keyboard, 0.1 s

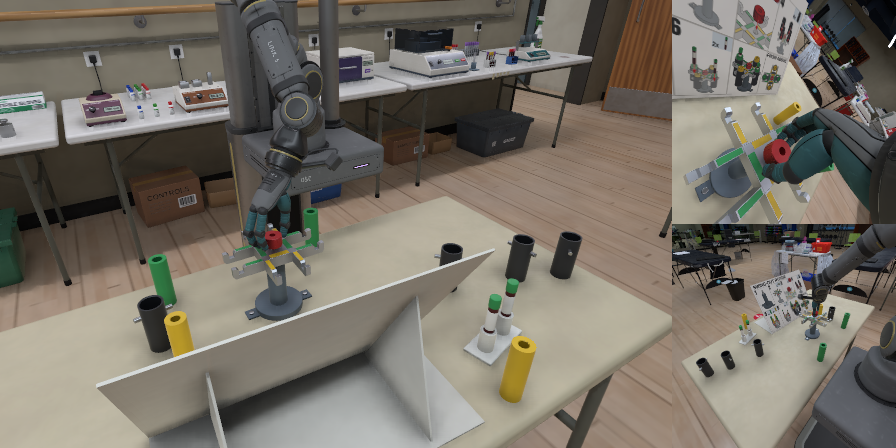R -115 391 642, 0 100 -1, -61 0 -80, 37, tips 13 14 105, 18 64 106, 3 64 105. Base. Camera 542, -1 49 87, 100 1 0

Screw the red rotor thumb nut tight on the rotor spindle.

> z5 thumb 0 1 0 middle 1 0 0
